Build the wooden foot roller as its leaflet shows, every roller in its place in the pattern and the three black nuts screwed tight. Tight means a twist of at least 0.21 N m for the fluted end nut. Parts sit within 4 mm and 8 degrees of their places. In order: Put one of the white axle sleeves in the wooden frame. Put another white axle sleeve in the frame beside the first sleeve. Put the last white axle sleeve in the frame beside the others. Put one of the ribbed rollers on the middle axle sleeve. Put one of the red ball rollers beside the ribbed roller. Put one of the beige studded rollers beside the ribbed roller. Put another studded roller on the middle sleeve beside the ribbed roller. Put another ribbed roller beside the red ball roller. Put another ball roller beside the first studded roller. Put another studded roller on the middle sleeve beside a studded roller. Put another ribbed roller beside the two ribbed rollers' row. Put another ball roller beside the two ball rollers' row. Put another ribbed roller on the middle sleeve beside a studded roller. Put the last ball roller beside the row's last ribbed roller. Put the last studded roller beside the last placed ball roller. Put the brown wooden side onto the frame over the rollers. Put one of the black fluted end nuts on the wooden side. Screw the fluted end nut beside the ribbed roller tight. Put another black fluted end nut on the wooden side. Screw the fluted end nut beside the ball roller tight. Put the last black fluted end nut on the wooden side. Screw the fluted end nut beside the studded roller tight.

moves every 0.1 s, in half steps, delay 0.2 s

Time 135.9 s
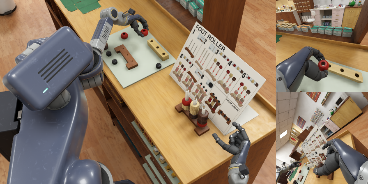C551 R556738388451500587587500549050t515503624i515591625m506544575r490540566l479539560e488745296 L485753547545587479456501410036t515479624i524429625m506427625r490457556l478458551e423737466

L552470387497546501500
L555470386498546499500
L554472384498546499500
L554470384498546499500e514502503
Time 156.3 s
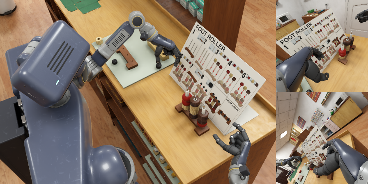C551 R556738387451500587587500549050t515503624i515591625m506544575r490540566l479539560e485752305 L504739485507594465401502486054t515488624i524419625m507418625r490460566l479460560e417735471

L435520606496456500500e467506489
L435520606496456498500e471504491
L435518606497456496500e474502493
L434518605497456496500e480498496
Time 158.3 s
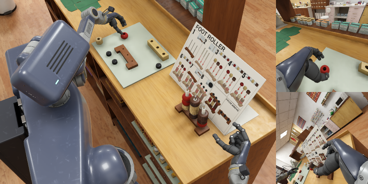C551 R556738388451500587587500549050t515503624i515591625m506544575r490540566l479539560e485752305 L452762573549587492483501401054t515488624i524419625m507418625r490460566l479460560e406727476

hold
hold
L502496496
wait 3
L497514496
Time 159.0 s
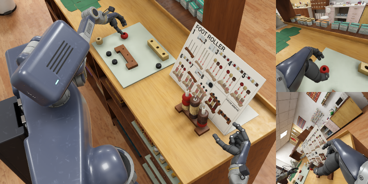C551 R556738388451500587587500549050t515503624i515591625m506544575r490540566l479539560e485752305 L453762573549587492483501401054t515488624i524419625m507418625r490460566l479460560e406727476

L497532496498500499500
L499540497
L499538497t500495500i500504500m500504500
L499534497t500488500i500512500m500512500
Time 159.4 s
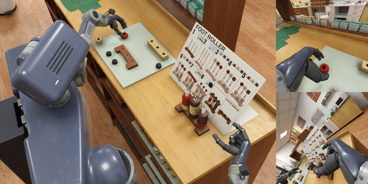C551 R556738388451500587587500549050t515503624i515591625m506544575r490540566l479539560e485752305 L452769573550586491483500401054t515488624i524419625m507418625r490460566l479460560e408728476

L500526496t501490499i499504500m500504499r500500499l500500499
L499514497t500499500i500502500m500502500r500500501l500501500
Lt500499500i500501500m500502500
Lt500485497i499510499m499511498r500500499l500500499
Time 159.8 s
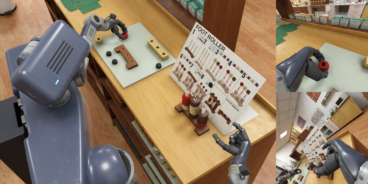C551 R556738387451500587587500549050t515503624i515591625m506544575r490540566l479539560e485752305 L452774573550586491483500401040t516480624i523425625m507424625r490460565l479461559e409729475

Lt502470491i498517496m499516495r500500497l501500497
Lt503466489i498517496m499517494
Lt502475493i499512497m500512496r500500497l501499497
L499494497t502479495i499510498m500510497r500500497l501500497
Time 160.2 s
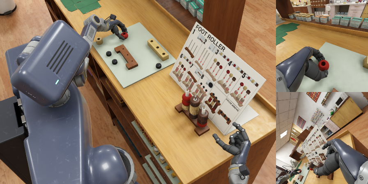C551 R556738388451500587587500549050t515503624i515591625m506544575r490540566l479539560e485752305 L452774573550586491483500401035t515478624i523428625m506427625r490460563l479461557e409729475

L499476497t501481495r500500497l500500498
L501454494t501482496i499508498m500509497r500500497l500500498
L513436475502510501500t501484496m500508497r500500497l500500498
L530430450501524503500l500499498e482502495
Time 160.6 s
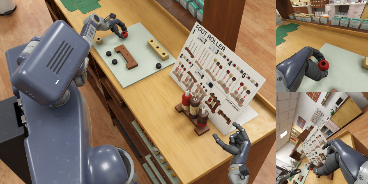C551 R556738388451500587587500549050t515503624i515591625m506544575r490540566l479539560e485752305 L453768572549587491482500402036t515479624i524428625m506427625r491460560l479460554e408729475

L549444422500538500500m500508498r500499498l500499498e487508491
L564462403498548499500t501480495i499510498m500510497e499514486
L570474392498554499500t502475493i498512497m500512496l500499499e505516487
L571474391500554500500t502473493i498513497m500513496r499499499e509512491
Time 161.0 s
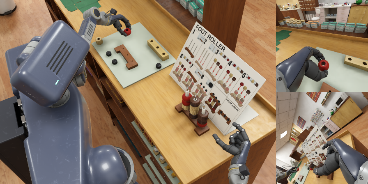C551 R556738387451500587587500549050t515503624i515591625m506544575r490540566l479539560e485752305 L464757555544587477454500411036t515479624i524428625m506427625r491460557l479459552e406731472

L571474391500554500500t502472492i498515497m500515496l500499499e512508495
L574474390498556499500r499499499e518504501
L574474390498556499500t502474493i499514497m500514496r500498499e522500505
L572474389498554499500t502476494i499513497m500513496e526498507
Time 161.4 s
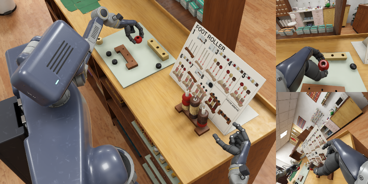C551 R556738387451500587587500549050t515503624i515591625m506544575r490540566l479539560e485752305 L478753534533587464427500432035t515478624i524428625m506427625r490459556l478458551e408734471

L572474389498554499500t502478494i499511497m500512496e531496510
L575476388498554499500t502480496i498510498m500511497e538492514
L574474390498554499500t502482496i498509498m500510497
L572474389500552500500t502483496m500509497
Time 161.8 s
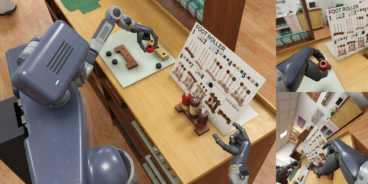C551 R556738387451500587587500549050t515503624i515591625m506544575r490540566l479539560e485752305 L493748510516587453406499466036t515479624i524429625m506427625r490457556l478458551e414733473

L572474389500552500500
L572474389498552499500t501488498i499506499m500506498
L572474389498552499500t501487497m500507498e571472516
L570476388498552499500t501485497i499507499e577466513
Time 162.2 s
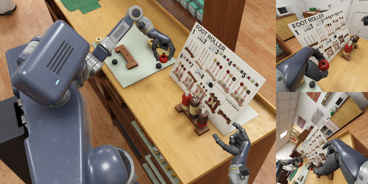C551 R556738387451500587587500549050t515503624i515591625m506544575r490540566l479539560e485752305 L509742486496587450400499506036t515479624i524428625m506428625r490457556l478458551e427730476

L570474388500552500500t501484497i499508499m500508498e588462505
L570474388500552500500i499508498e599458497
L572474389498552499500
L570474388498552499500
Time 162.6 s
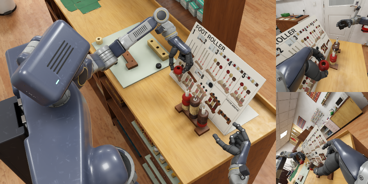C551 R556738387451500587587500549050t515503624i515591625m506544575r490540566l479539560e485752305 L526736459475586457413499549036t515479624i524428626m506427626r490457556l478458551e446722477

L570474388499550497500t501482496i499509498m500509497
L568476387501550498500t501479495i499510498m500510497
L562478395500548500500t501477494i499511497m500511496
L554482409500542500500
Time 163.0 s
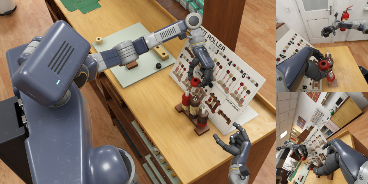C551 R556738387451500587587500549050t515503624i515591625m506544575r490540566l479539560e485752305 L541731436460586469438499579036t515479624i524429625m506428625r490457556l478458551e471709468

L536498438501528498500
L517512464501514498500
L502512488t502477494i498511498
Lt502484497i498508499m500508498
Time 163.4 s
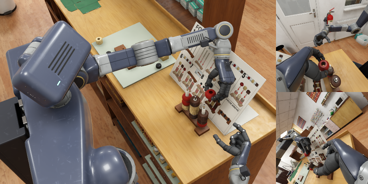C551 R556738387451500587587500549050t515503624i515591625m506544575r490540566l479539560e485752305 L549732424455586477454499589036t515479624i524429625m506428625r490457556l478458551e487698453

hold
L497500501
Li499508498
hold
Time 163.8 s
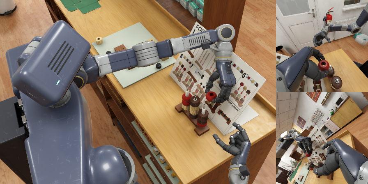C551 R556738387451500587587500549050t515503624i515591625m506544575r490540566l479539560e485752305 L549732424455586477453499588036t515479624i524428626m506428625r490457556l478458551e487698453

Lt501485497i499507498m501507498
hold
L495498502
L494500503t501484497i499508499
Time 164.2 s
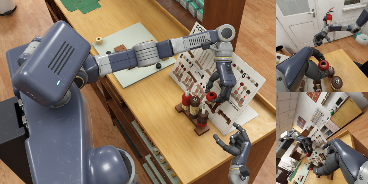C551 R556738387451500587587500549050t515503624i515591625m506544575r490540566l479539560e485752305 L549732424455586477453499588037t515479624i524428625m507427625r490457556l478458551e487698453

hold
hold
L496498500
hold
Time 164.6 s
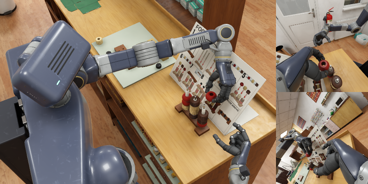C551 R556738387451500587587500549050t515503624i515591625m506544575r490540566l479539560e485752305 L549732425455586477453499588036t515479624i524428626m507427625r490457556l478458551e486698453

L490498497t501486497i498507498
L477500488e485520519
L467506482
L464518483t502485497
L471528486t502483497i499508499m500508498
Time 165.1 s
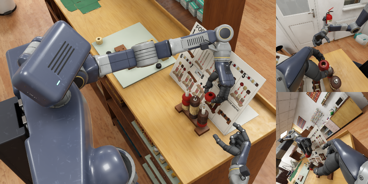C551 R556738387451500587587500549050t515503624i515591625m506544575r490540566l479539560e485752305 L546732423455587477453499588037t515480624i523428625m507427625r490457556l478458551e483703457

L485538494
L496544498t501483496
L498542499t501484496
L496538498t501490498i499505499m500505499
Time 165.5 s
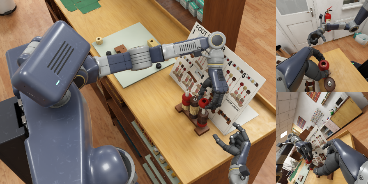C551 R556738387451500587587500549050t515503624i515591625m506544575r490540566l479539560e485752305 L542740421455587477453499588036t516479624i524428626m507427626r490457556l478458551e479710458

L496536500t500499500i500501500m500501500
L497530501t500501500i500499500m500499500
Lt500502500i500497500m500497500
L495506502t499504500i500497500m500497500
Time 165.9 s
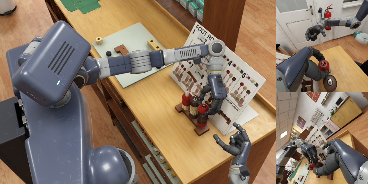C551 R556738387451500587587500549050t515503624i515591625m506544575r490540566l479539560e485752305 L542748420455586477453500588038t517480624i524427626m507426626r490457556l478458551e479713456

hold
hold
R497498501 Lt499504500
L494504503498500499500t498505500
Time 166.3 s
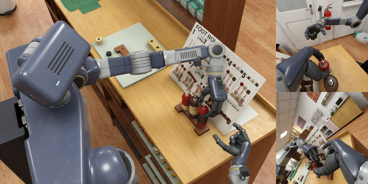C551 R556738387451500587587500549050t515503624i515591625m506544575r490540566l479539560e485752305 L542749420455587478454499589042t517481624i524424626m507423626r490457556l478458551e479712456

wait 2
L495484504t498506501
L494460506
L494424506t499505500e506470515
L490402510500496500500t500504500i500496500m500496500r500501502l500501501e502462522
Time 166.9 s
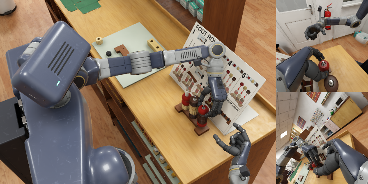C551 R556738387451500587587500549050t515503624i515591625m506544575r490540566l479539560e485752305 L542745421455586477454499589046t515485625i524424626m507423626r490457556l478458551e479712457

L467410535500484500500i500494499m500495499r500503503l501502505e473488545
L442436564500472500500t501501500r500502506l500501504e435520565
L422476589497462501500t501500500i500498500r500501504l501502504e406548567
L415506602497456501500l500501504e387562557
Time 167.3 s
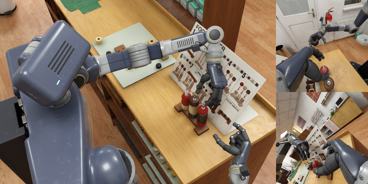C551 R556738387451500587587500549050t515503624i515591625m506544575r490540566l479539560e485752305 L536727428459587473444499583055t515488625i524419625m507419625r490460560l478460554e472710467

L412520603499454502500r500500502l501501504e382564541
L412522598499454502500r500500502l500500503e385556526
L412522598500454500500r500500502e384544516
L414520599500454500500r500500502e383528514
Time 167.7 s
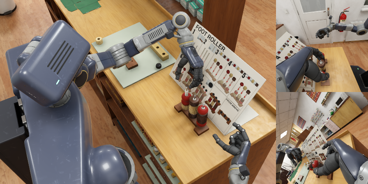C551 R556738387451500587587500549050t515503624i515591625m506544575r490540566l479539560e485752305 L517730450471586459419500559055t515488625i524419626m507418625r490460563l479461559e446723476

L412520598501456503500r500500502e392524502
L412522598499456502500r500500502e406528488
L412522598500454500500e418528478
L412520598502454501500e427522476
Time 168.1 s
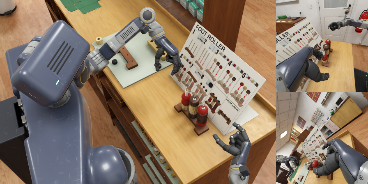C551 R556738387451500587587500549050t515503624i515591625m506544575r490540566l479539560e485752305 L499735471486586451404500527055t515488625i524419626m507418625r490460565l478461559e422730476

L413520596502454501500e436514476
L413520596500456500500
L413520596500456500500
L413520596501454503500
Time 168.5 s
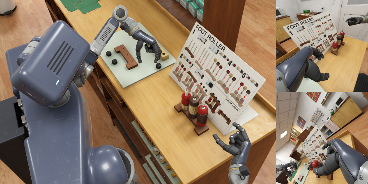C551 R556738387451500587587500549050t515503624i515591625m506544575r490540566l479539560e485751305 L483739490502586449400500496055t515488625i524419626m507418625r490460566l478461559e407735470

L413520596501454503500
L414520595502454501500
L414520595502454501500
L413520594502454501500
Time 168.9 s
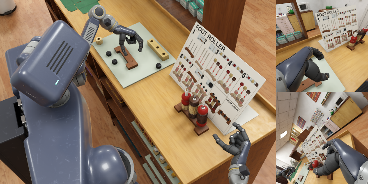C551 R556738387451500587587500549050t515503624i515591625m506544575r490540566l479539560e485752305 L465744511519586453407499463055t515488625i524419626m507418625r490460566l478461559e400735466

L413520594502454501500
L414520595502454501500
L414520595502454501500e478478511
L415520593502454501500e479476514
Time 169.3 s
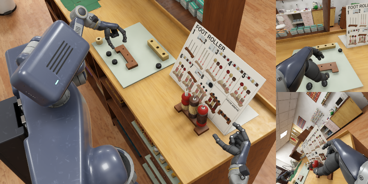C551 R556738387451500587587500549050t515503624i515591625m506544575r490540566l479539560e485751305 L446749533534586462426499433055t515488625i524419626m507418625r490460566l478461559e396733466

L415518593502454501500e486474517
L418518592502454501500e492472523
L426522585502458501500e496470523
L438526571502464501500e499474522
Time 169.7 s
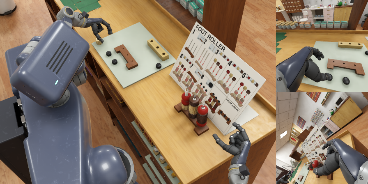C551 R556738387451500587587500549050t515503624i515591625m506544575r490540566l479539560e485751305 L427753554544586475453499412055t515488625i524419626m507418625r490460566l478461559e392727470

L463530543502476501500
L485530519
L497520505502496501500
hold
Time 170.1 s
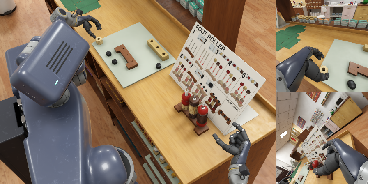C551 R556738388451500587587500549050t515503624i515591625m506544575r490540566l479539560e485752305 L416760567549586486474499404055t515488625i524419626m507418625r490460566l478461559e392723473

hold
hold
hold
hold
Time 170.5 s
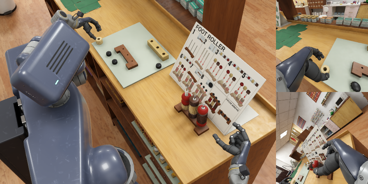C551 R556738387451500587587500549050t515503624i515591625m506544575r490540566l479539560e485752305 L416762568549586487475499403055t515488625i524419626m507418625r490460566l478461559e393724473

L502496496
L503496495
hold
hold
hold
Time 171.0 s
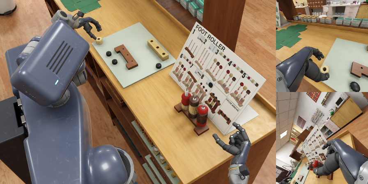C551 R556738387451500587587500549050t515503624i515591625m506544575r490540566l479539560e485752305 L416762567549586487475499403055t515488625i524419626m507418625r490460566l478461559e393724473

L500514496
L499530493502502501500
L499538493
L500536496t500497500i500504500m500504501
L501532498t500489500i500511500m500512501
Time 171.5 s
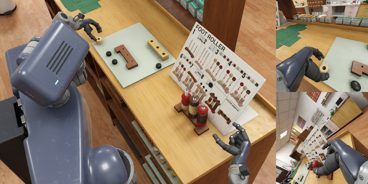C551 R556738387451500587587500549050t515503624i515591625m506544575r490540566l479539560e485752305 L416766567548587487474500403055t515488625i524419626m507418625r490460566l478461559e394726472

L498524499t500492500i500507500m500508500
L497512496t500490498i499505499m499505498r500500499
L499502497t501477494i499511497m499510496r500500497l501499498
Lt502467489i498517495m499516494
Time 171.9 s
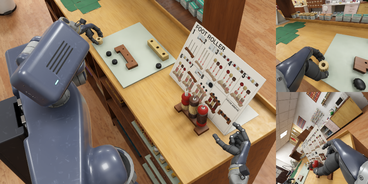C551 R556738387451500587587500549050t515503624i515591625m506544575r490540566l479539560e485752305 L417773566548587487474500404038t516480625i524427625m507427625r490460566l478461559e395726473

Lt503467489i498517496m500517495r500500497l501500497
Li498517496r500500497l500500498
Lt503470490i499516496r500500497l500500498
L499494497t502475493i499513497m499513496r500500497l500500498
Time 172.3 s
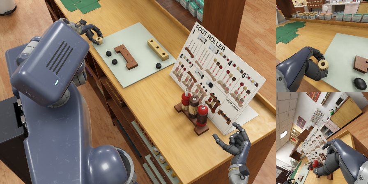C551 R556738387451500587587500549050t515503624i515591625m506544575r490540566l479539560e485752305 L417773566548587487474500403034t515477624i523429625m506428625r490460563l479461557e395726473

L499476497t501478494i499511498m499511497r500500497l501499498
L500456496t501481495i499509498m499509497l500499498
L516438479500506500500t501484496i499508498m500508498r500499498l500499498
L536430458501514498500t501486497m500507498l500500498
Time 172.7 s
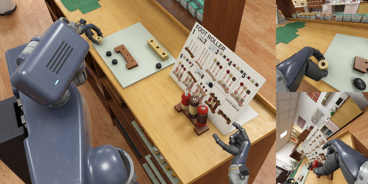C551 R556738388451500587587500549050t515503624i515591625m506544575r490540566l479539560e485752305 L417770567548587487474500403035t515478624i524428625m506428625r490460559l479460554e394726472

L560444435501524498500t500487498i499507499m500508498r499499498l500499498e495526472
L579462418500530500500t501485497i499508499e500530470
L588472409498534499500t501482496m500509497r500499499e509532471
L589472407498536499500i499508498r500498499e515528476
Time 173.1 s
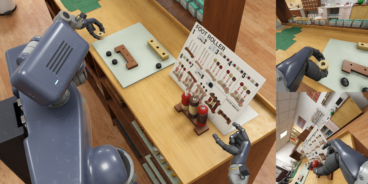C551 R556738387451500587587500549050t515503624i515591625m506544575r490540566l479539560e485751305 L427758556546587482462501408036t515479624i524429625m506428625r490459557l478459551e393732466

L589472407498536499500t501483496m500508498e517524482
L591472408498534499500t501484496e518520485
L591472408498534499500e519516490
L590474406498536499500e521512495
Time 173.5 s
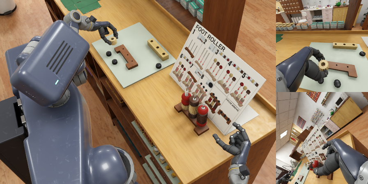C551 R556738387451500587587500549050t515503624i515591625m506544575r490540566l479539560e485752305 L448751534539587469438500422035t515479624i524429625m507428625r490457556l478458551e396738461

L589474407498536499500t501482496m499509497
L591472408498536499500
L589472407500534500500t502481495i499509498
L589472407501534498500e527500513
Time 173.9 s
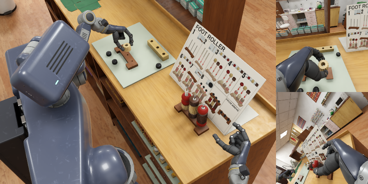C551 R556738387451500587587500549050t515503624i515591625m506544575r490540566l479539560e485752305 L466746517530587461421500438035t515479624i524429625m506428625r490457556l478458551e402740461

L589472407499534497500t502480495e529494518
L588472409498534499500t501480495i499510498e537490525
L588472409498534499500e544486528
L588472409500534500500e550482530
